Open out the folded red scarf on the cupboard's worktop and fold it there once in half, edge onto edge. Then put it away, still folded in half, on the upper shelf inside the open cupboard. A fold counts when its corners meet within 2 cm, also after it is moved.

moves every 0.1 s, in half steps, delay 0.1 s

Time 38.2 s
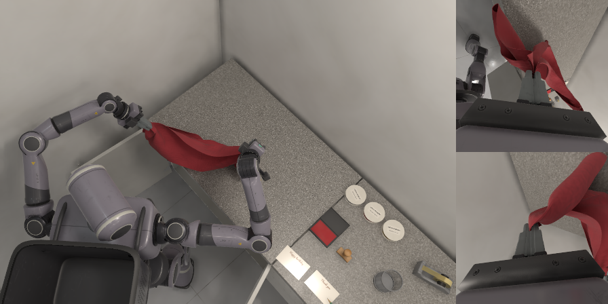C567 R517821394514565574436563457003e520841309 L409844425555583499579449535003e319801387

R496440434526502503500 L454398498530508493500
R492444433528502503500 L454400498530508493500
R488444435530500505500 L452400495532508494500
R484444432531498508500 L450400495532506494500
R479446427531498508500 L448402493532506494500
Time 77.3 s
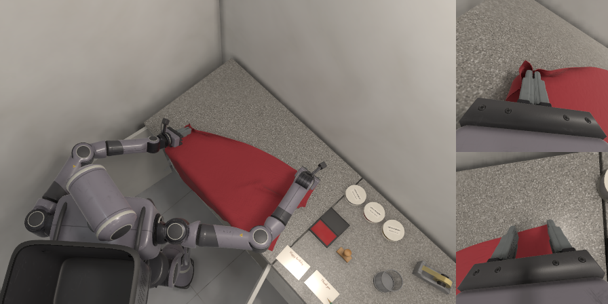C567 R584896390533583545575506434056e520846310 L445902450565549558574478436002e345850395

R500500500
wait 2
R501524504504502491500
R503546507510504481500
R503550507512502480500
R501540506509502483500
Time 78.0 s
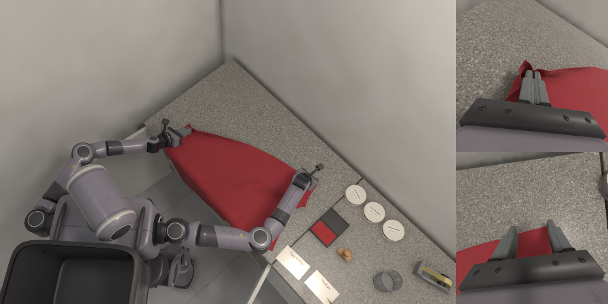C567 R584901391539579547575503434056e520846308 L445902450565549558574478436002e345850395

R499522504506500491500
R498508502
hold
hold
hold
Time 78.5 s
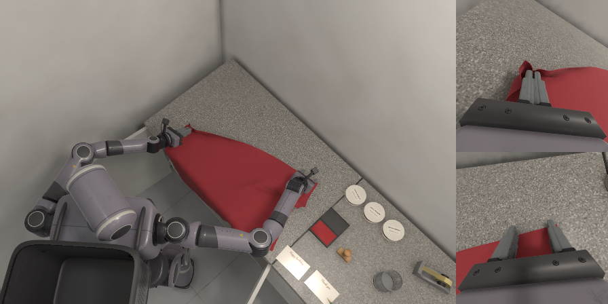C567 R584906392545573551575500434056e520846307 L445902450565549558574478436002e345850395

R502504500
R500508500
R500512500
R500514500
R500516498
R500518498
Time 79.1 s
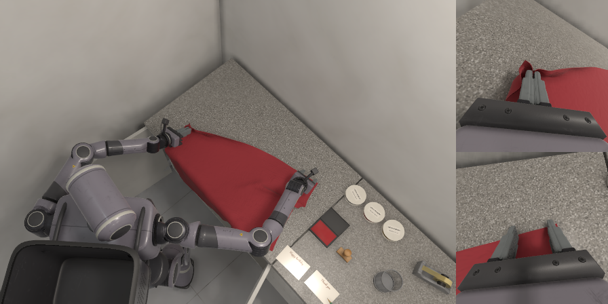C567 R584907392546572552575500434056e520846308 L444902450565549558574478436002e345850395

hold
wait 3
R500516498496500501490
R500516500496500501490
R502516500496500501490
R502516500496500501490
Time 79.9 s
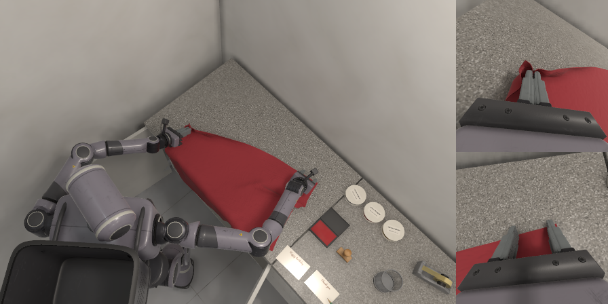C567 R584907392546572552575501434046e520846308 L444902450565549558574478436002e345850395

R501516496498500502490
R503516496498500502490
R503518496496502501490
R503516496496502501490
R501516496496500501490
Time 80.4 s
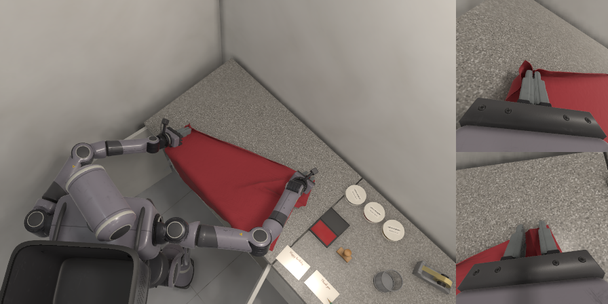C567 R584907392546572552575501433027e520846308 L444902449565549558573478436002e345850395

R503518496496500501490
R503518496496500501491
hold
R503516492498502502495
R503516494498502502495
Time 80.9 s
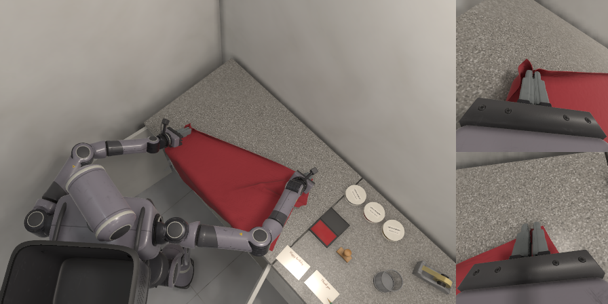C567 R584907393546572552575501434006e520846308 L445902449565549557573478436002e346850395

R505518495
hold
R503518492
hold
R505516495
R503518494
R503518492
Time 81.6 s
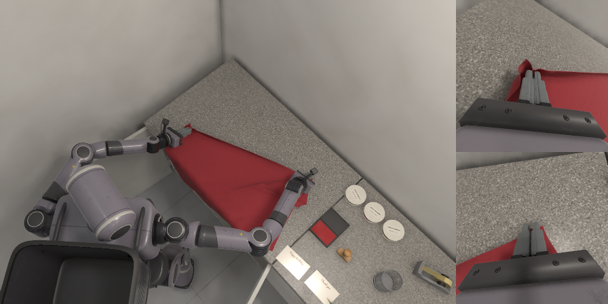C567 R584907393546572553575501434006e520846308 L445902449565549557573478436002e346850395

hold
hold
hold
R477484480497504504500 L482472499491496504500
R451450467501508506500 L463444493482494507500
R441418465507512505500 L451426489480492509500
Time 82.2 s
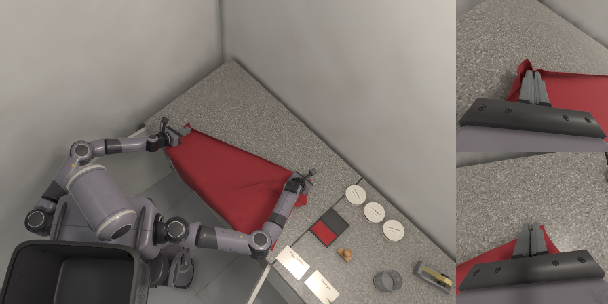C567 R580905390545573552574502432006e519846305 L443898449564553556575476438002e345847395

R441412467508512503500 L452426487480492507500
R443416469510510502500e477512437 L455428488482492507500e464420495
R441418467510508502500e474514440 L454426485482492507500e463426493
R441414467510508502500e475510447 L452422483485492505500
R441414469510508500500e477508457 L452422483485492503500
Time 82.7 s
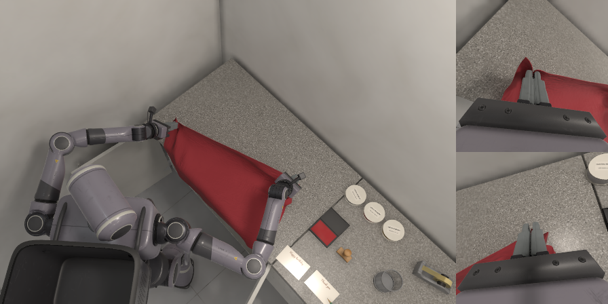C567 R562880381547569554567511427006e512849283 L429877444556566550581471449002e332822395

R441416469510506500500e477510459 L454422483487492502500
R443414469509504498500e480508466 L455422481490492500500
R443412469509502496500e483508472 L453420481490492498500
R444412471509500496500e486510477 L453420481492492499500
R446410472513498496500e487508483 L453416481492494497500
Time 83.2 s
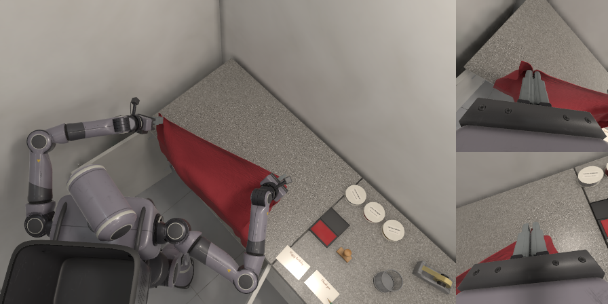C567 R547857373551563559565516426006e507851275 L416855440552571547584466458002e319810391

R449406476517498497500e492512488 L455410480493494493500
R451406479523496496500 L455408480491494492500
R455404481525492496500 L457406482491496492500
R457404482529490497500 L457404482492496490500
R456404484531490498500e502518509 L457406480492496490500
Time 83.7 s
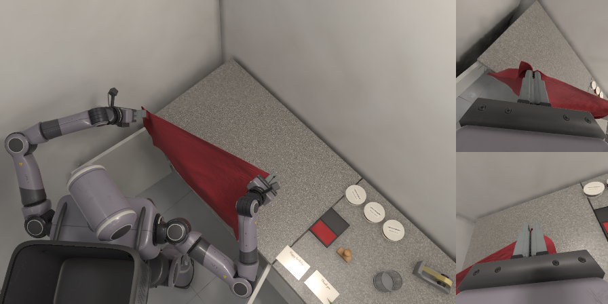C567 R535835367550550571569527433006e505853273 L405833434555571545583458464002e309804387

R458406484533490496500e505520515 L457406480492496490500
R456408484533490496500e509516518 L457406480490496490500
R453410479535490498500 L453410477490496490500
R449412476535488498500 L450412475490496490500
R445418468535488498500 L442418471492498490500
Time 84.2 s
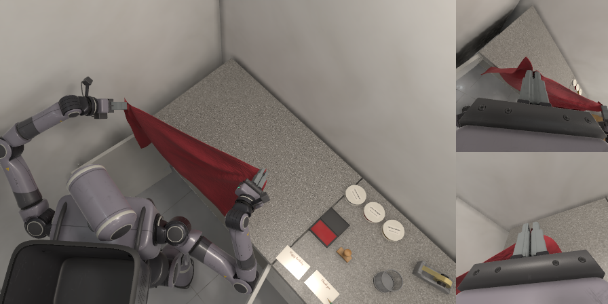C567 R523810362543523587576543451006e507858277 L393808428560569541580447472002e300798381

R437430458531490500500 L436430470491498492500
R427456446522492504500 L434458470492498497500
R422486437509492508500 L434488470492500501500
R425512431497492516500 L440516471491500506500
R425530431487490524500 L447536476488500512500e464510483
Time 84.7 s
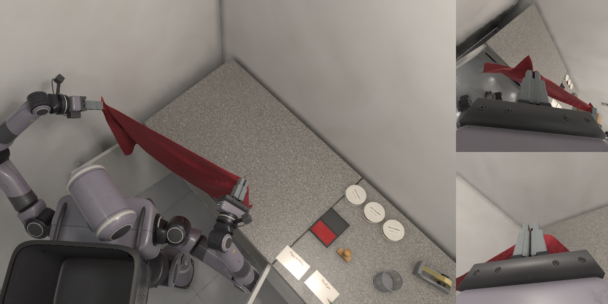C567 R504798348535507593578554467006e507859278 L376796420562570536578443477002e289797375

R427542434482490529500 L453550479485500516500
R432546439481492527500 L459552482487502514500
R457532460487494518500 L474536489492502509500
hold
hold
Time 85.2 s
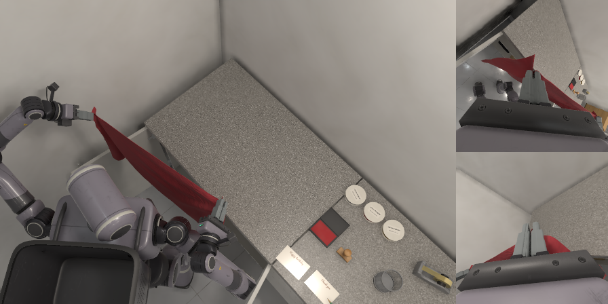C567 R487807334525524594568564466006e503858272 L366807415555579528584449481002e281801372

hold
hold
hold
hold
hold
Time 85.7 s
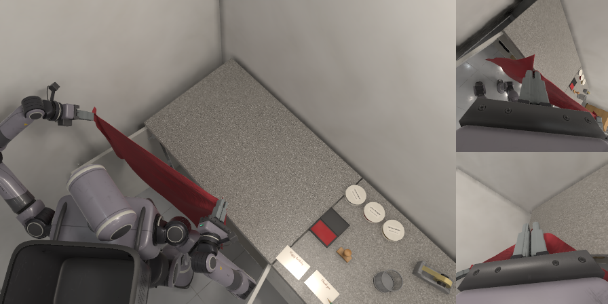C567 R488807334524525594568564465006e503858272 L366807416554579528584449481002e281801372

hold
hold
hold
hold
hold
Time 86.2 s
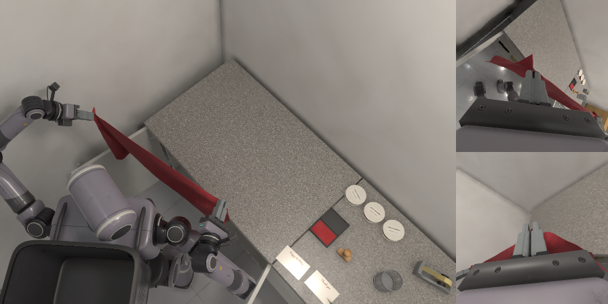C567 R488807334524525594568564465006e503858272 L366807416554579528584449481002e281801372

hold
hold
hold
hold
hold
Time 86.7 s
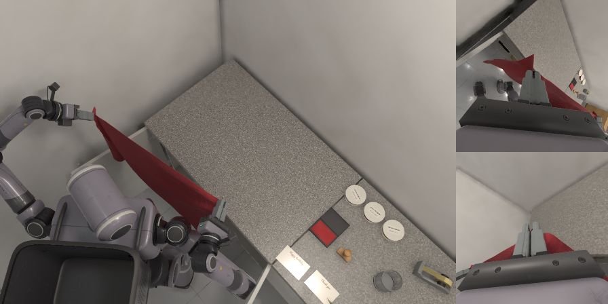C567 R488807334524525594568564465006e503858272 L366807416554579528584449481002e281801372

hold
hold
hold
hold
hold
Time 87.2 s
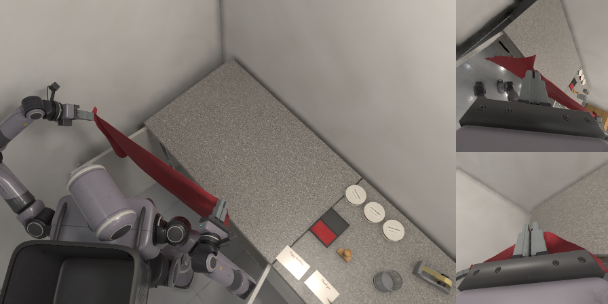C567 R488807334524525594568564465006e503858272 L366807416554579528584449481002e281801372

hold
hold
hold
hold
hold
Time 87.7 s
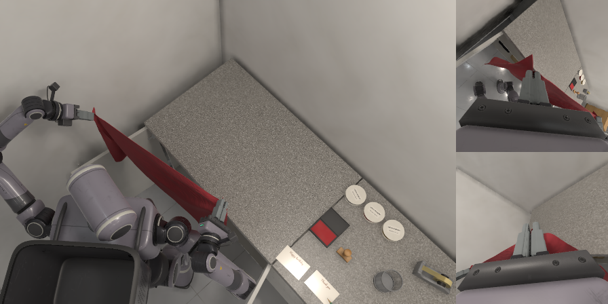C567 R488807334524525594568564465006e503858272 L366807416554579528584449481002e281801372

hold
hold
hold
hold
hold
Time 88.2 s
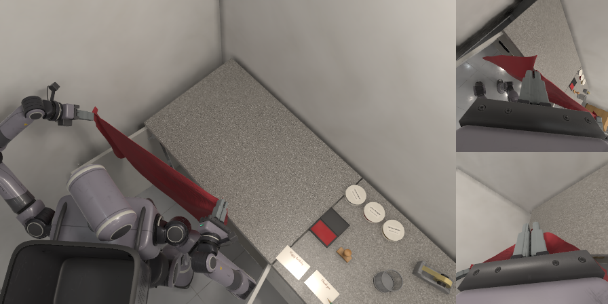C567 R488807334524525594568564465006e503858272 L366807416554579528584449481002e281801372

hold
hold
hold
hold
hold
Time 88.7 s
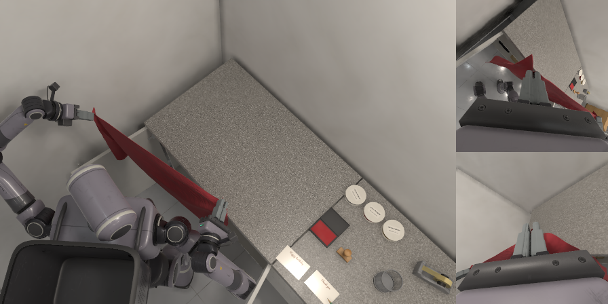C567 R488807334524525594568564465006e503858272 L366807416554579528584449481002e281801372

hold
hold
R500512500501498516500 L500512500
R502524500502494531500 L502522498
R504530503501492537500 L504530501
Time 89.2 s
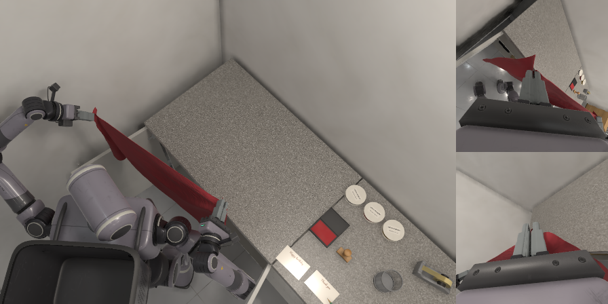C567 R488809334521526594563570467006e503859272 L366809416554579528584449481002e281801372

R505532505499492536500 L506532503500498502500
R508538510495494536500 L508538503
R514544513494494535500 L511544506
R523558520489494528500 L518556511
R533568528482494519500 L526568515502502500500
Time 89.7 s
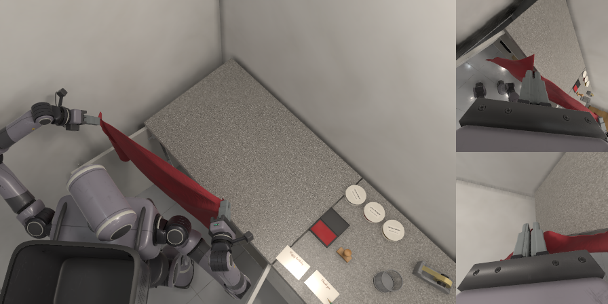C567 R491819337504533594540586468006e499870272 L368819417553580528585450482002e279805373

R542566538477494504500 L533566520508504501500
R549560546472496489500 L536560525512506502500e515508519
R552552548469498478500 L538550525514508503500
R554546549470498476500 L538546525514508503500
R554544549472498475500 L538546525514508503500
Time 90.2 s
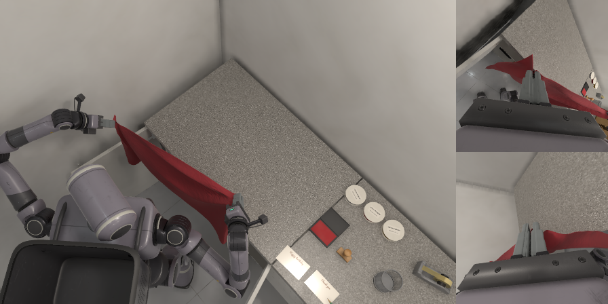C567 R503836348503554584545575451006e499872274 L378835423553578532584454473002e282808379

R556544551472498475500 L540544528514508501500
R557548553476500475500 L542548528514506501500
R559552556480500476500 L542552528512506502500
R559554554482500478500 L542556528512506502500
R557554553484502479500e519478518 L542558528510506502500
